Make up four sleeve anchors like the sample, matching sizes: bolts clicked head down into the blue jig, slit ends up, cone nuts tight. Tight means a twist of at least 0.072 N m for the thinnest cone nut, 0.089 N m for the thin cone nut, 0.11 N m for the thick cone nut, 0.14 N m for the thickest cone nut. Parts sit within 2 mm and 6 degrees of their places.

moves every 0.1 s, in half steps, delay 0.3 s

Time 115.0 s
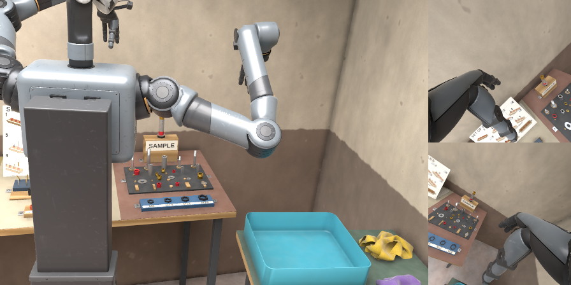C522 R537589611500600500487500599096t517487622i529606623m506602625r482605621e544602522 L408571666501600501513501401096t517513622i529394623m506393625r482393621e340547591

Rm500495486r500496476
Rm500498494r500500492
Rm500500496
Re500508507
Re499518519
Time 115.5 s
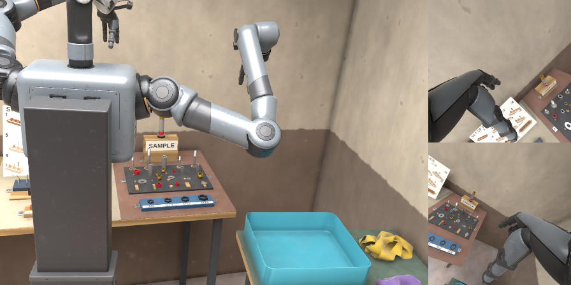C522 R537589611500600500487500599071t517487622i529605624m506544579r487540570e544602522 L408571666501600501513501401096t517513622i529394623m506393625r482393621e340547591

Re497524525
R498500503t500503501i499492502e498518523
R493500520t500508502i499487502e504494515
R486502539t500512502i499485501e509476512
R476516559t500511501i499489500
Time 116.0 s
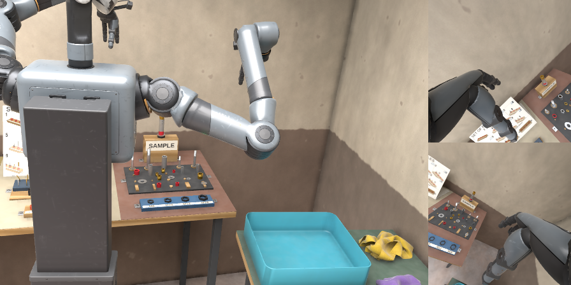C522 R537589611500600500487500599071t517487622i529605624m506544575r487540567e543605525 L408571666501600501513501401096t517513622i529394623m506393625r482393621e341547591

R468532573t500511500i499490500
R463550574t500509500i499489500
R459564572t500510500i499489500e502498524
R457572565t500510500i499489500e502498521
R456574562t500509500i499488500
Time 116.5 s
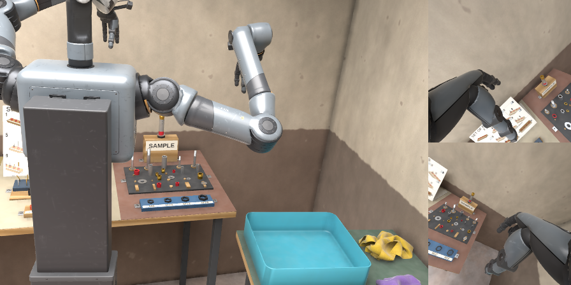C522 R532592623500600499487501599048t517501624i527587625m506544575r487540567e545601530 L408571666501600501513501401096t517513622i529394623m506393625r482393621e340547591

R456576562t500508500i499488500
R456574562t500508500i500493500
R455576561t500509500i500495500
R455578561t500511500
R455580561t500503499i500495498m500500499
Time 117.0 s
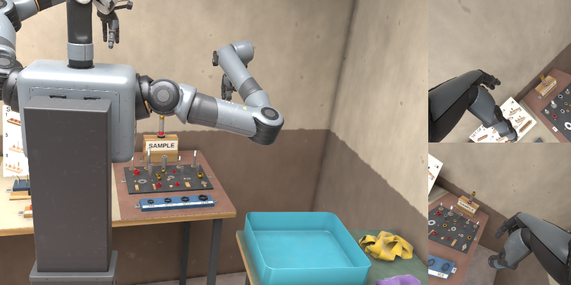C522 R521611641500600499487501599025t517515624i525568625m506544575r487540567e546597537 L408571666501600501513501401096t517513622i529394623m506393625r482393621e341547591

R457578558t501511497i499487496m500500497r500500498
R458578556t500503500i500501500m500499500r500500499
R457578558t500507499i500497499m500500499e482546561
R456580560t500512497i499492497m500500497r500500497e473576560
R453580560t499499500i500504501m500500501r500500501
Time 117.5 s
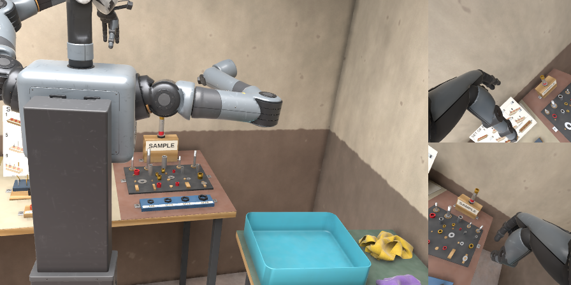C522 R509633658500600499487501599009t517526623i525559624m506544574r487540567e546589550 L408571666500600501513501401096t517513622i529394623m506393625r482393621e341547591

R453582557m500500502
R453582557503498500500i501510503
R454580556
R454580556
R454580556
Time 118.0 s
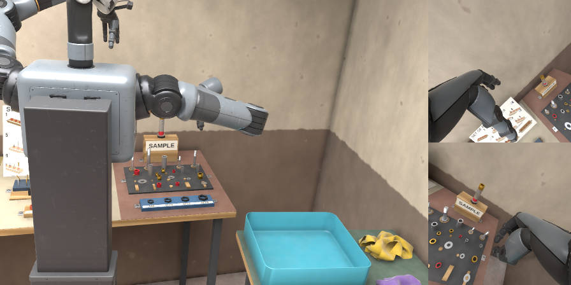C522 R498654674500600499487501599003t517532622i525560624m506544574r487540566e538606567 L408571666500600501513501401096t517513622i529394623m506393625r482393621e340547591

R454580556
R456578552
R460574547
R466560539
R474544528
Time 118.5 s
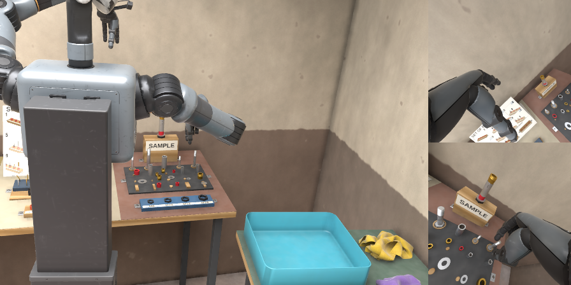C522 R487676689500600499487501599008t516529623i525563625m506544575r487540567e522620581 L408571666500600501513501401096t517513622i529394623m506393625r482393621e340547591

R485522514
hold
hold
R500500500500500500500
hold
